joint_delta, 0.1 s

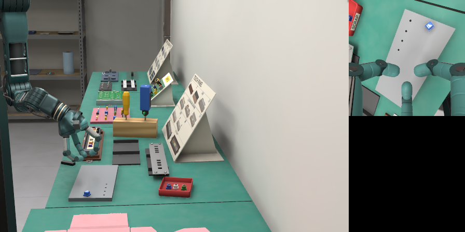R joints 41 -9 113 51 -65 119, 416 -136 101, 39 4 -92, -90 -22 -39, 27, tips 0 -22 137, 19 11 137, -19 11 137. Torso joints 765. Base. Camera 1130 -1434 638, -30 92 -26, 95 31 1

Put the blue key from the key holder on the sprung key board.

R523526419518653521500t500501500i500500500m499500500 B500500500
